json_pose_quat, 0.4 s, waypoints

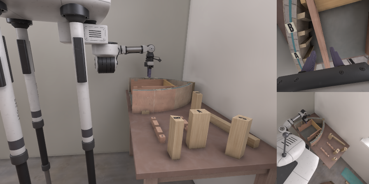R 661 328 186, 0 0 -100, -25 -97 0, 42. Base. Camera 110 -807 386, 36 89 -27, 93 -37 2
{"arm": {"position": [0.661, 0.328, 0.186], "rotation": [0.000, -0.992, 0.128, 0.002], "gripper": 0.042}, "base": [0.000, 0.000, 0.000]}

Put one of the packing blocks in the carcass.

{"arm": {"position": [0.650, 0.266, 0.239], "rotation": [-0.001, -0.992, 0.128, 0.003], "gripper": 0.071}}
